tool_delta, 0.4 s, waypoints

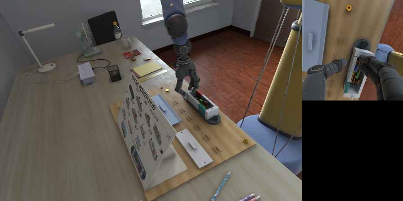R 120 607 756, 10 99 3, 82 -10 56, 33, tips 0 -28 177, 15 27 178, -15 28 178. Camera 707, -9 65 76, 99 13 0

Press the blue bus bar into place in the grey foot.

R499499500500500500499t500500500i500500500m500500500
